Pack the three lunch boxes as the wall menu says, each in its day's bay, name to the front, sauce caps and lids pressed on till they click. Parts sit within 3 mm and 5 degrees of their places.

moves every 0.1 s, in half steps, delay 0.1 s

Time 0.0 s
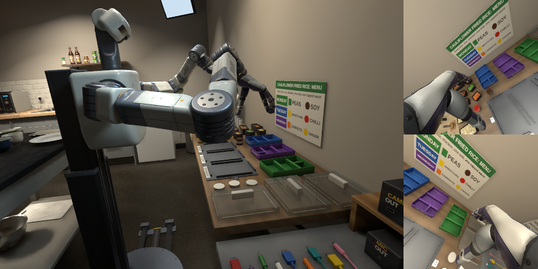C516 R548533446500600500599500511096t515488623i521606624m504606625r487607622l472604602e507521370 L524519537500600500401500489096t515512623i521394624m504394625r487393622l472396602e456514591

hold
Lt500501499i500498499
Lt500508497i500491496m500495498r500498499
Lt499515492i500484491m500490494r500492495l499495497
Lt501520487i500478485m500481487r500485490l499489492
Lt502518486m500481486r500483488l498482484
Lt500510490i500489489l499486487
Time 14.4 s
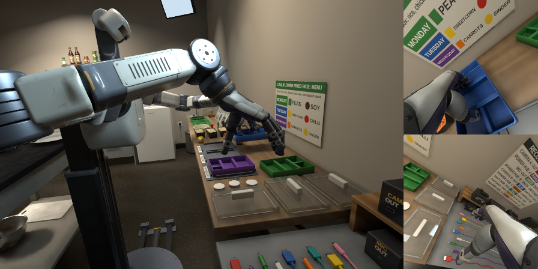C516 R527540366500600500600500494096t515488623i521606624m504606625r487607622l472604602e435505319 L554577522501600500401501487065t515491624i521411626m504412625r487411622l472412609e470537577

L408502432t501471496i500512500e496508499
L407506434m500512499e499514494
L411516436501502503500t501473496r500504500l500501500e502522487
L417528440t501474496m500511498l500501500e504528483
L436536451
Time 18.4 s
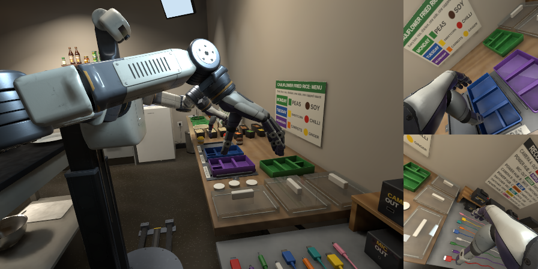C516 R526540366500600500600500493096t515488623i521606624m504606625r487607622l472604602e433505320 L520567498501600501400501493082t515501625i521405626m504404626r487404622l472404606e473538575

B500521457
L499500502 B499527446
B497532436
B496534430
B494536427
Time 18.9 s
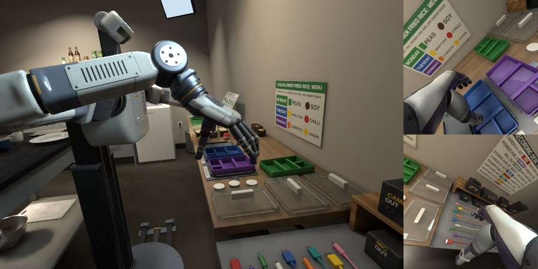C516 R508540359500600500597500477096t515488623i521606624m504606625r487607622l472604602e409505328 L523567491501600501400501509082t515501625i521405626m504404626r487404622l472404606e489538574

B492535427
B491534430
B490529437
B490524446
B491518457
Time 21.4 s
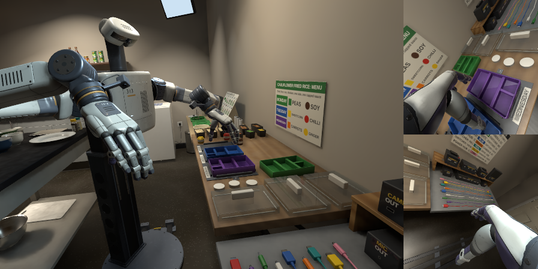C516 R460540354500600500583500444096t515488623i521606624m504606625r487607622l472604602e357505360 L520567473501600501410501543096t515512623i524395625m506394626r490460571l479462565e517538562

Lr500500498
Lr500499496l500500498
L503500499t500496502i500505501m500504500
L516500494t500490502i500506501m500510500
L532500488500498500500t500490501i500504500
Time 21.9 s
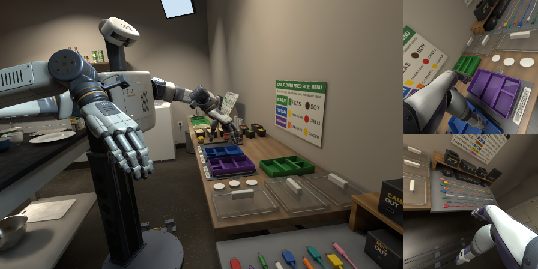C516 R460540354500600500583500444096t515488623i521606624m504606625r487607622l472604602e357505360 L521567472501600501410501543096t515510624i524399626m506396626r490460567l478461560e517538562

L558500477500492500500t500494500i500499499m500504500
L580500468500484500500i500496498m500502500
L594500463500476500500i500496498
L599500462500470500500t500497501i500493498e515490443
L602500461498466499500t500490501i500497499m500505500r500500498l501500498e514488437
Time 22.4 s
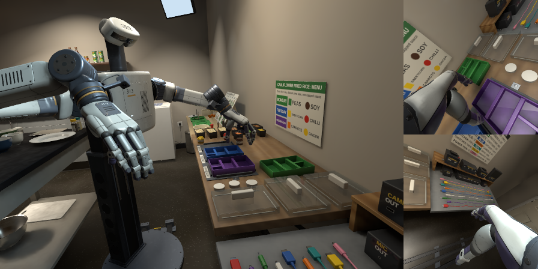C516 R460540354500600500583500444096t515488623i521606624m504606625r487607622l472604602e357505360 L539567465500600501405500530082t515502624i523405627m506404626r490460567l478461560e519538555

L603500460498466499500t500501500i501496498m500501500r500500499l501500500e512488430
L601502460498468499500t500503500e510488426
L602504461498466499500t500506499i501496498m500498500r500500501
L601514463498466499500i500496498
L598524461499468497500i500496498
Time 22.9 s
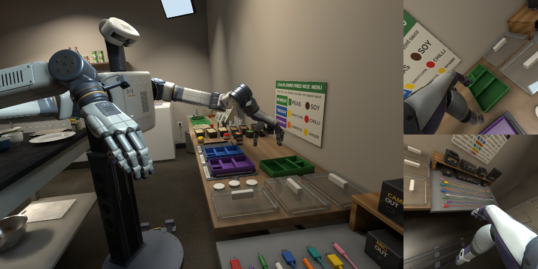C516 R460540354500600500583500444096t515488623i521606624m504606625r487607622l472604602e357505360 L566568454499600500400499500081t515502625i524405627m506405626r490460566l479461560e522534537

L584546466501472498500i500495498
L567560473499480497500t500492501m500503500r500500499l500500499
L542560485499488497500t500484502i500499500m500507500r500500497l500500497
L519548494t501480501i500502501m500509500
L504528498t500506499i500496498m500497500r500500501l500500501
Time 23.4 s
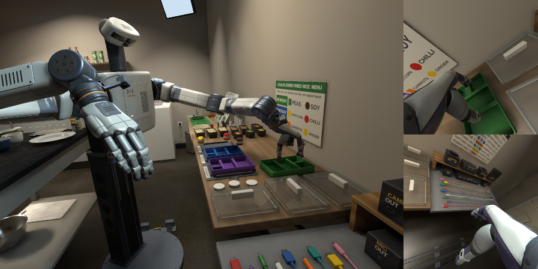C516 R460540354500600500583500444096t515488623i521606624m504606625r487607622l472604602e357505360 L583581447499600500402499482070t515492626i523405627m506410626r490460565l479460558e518534516

hold
L500502500i501497498
Li500502499
Li500503500
hold
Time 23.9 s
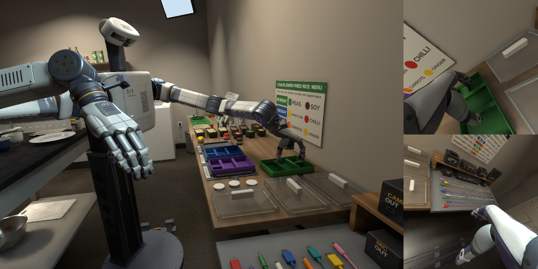C516 R460540354500600500583500444096t515488623i521606624m504606625r487607622l472604602e357505360 L584583447500600500402500482081t515501624i523404625m506405626r490460566l479461560e518536516

L500506500
L502518501
L502532501e498504499
L500536500e497508498
L500530500
L500522500
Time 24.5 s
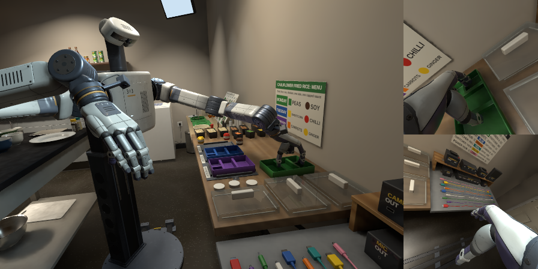C516 R460540354500600500583500444096t515488623i521606624m504606625r487607622l472604602e357505360 L584589447500600500402500482081t515501624i523405626m506405626r490460566l479461560e517537515

L500512500
L500506500
hold
L500500500
hold
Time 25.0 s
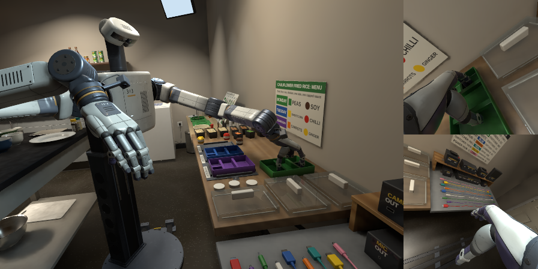C516 R460540354500600500583500444096t515488623i521606624m504606625r487607622l472604602e357505360 L584592447500600500402500482081t515501624i523405626m506405626r490460566l479461560e516539515

Lt500489500i500510500m500510500
Li500511500m500511500
Lt500494500i500510500m500505500
Li500499500
Lt501484500i500505500m500507499r500500499l500500499
Lt502468496i499513499m500515497r500500497l500500497
Lt503458491i499520498m500521495l501500497
